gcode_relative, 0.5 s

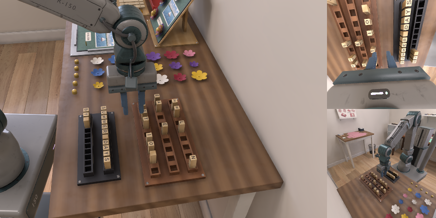R 428 74 90, 0 0 -100, -98 -19 0, 28. Camera 495 -490 611, 1 73 -68, 100 1 3

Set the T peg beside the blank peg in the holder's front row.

G91 G1 X24.8 Y1.1 Z-35.6
